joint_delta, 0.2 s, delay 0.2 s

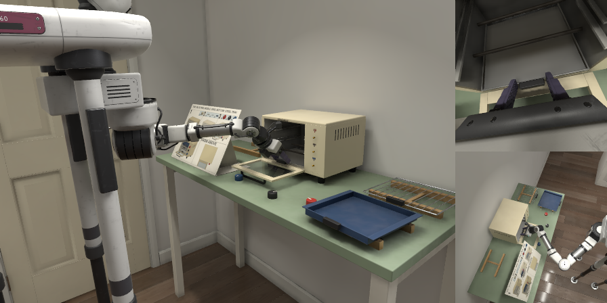R joints -64 80 89 109 -46 -64 128, 865 80 64, 72 1 -70, 2 -100 0, 58. Torso joints 659. Base. Camera -22 -829 430, 54 80 -25, 82 -57 -4

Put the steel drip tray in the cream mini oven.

R510485504479549533490500 B500500500
